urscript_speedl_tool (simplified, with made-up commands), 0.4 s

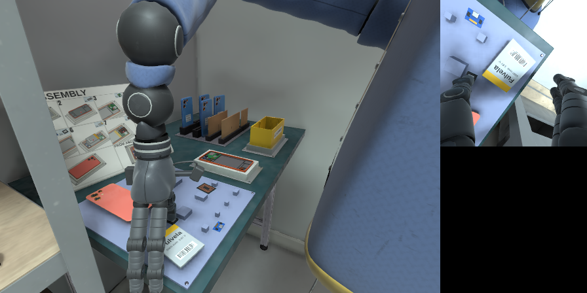R -112 334 314, 0 99 -11, 1 -11 -99, 152, tips 0 -93 177, 15 90 178, -15 90 178. Camera 366, 0 39 92, 100 -1 0

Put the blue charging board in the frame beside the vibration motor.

speedl(in_tool([-0.052, -0.029, -0.005, 0.00, 0.00, 0.00]), a=5)
rq_move(0)
set_thumb([0.000, 0.000, 0.000])
set_index([0.000, 0.000, 0.000])
set_middle([0.000, 0.000, 0.000])
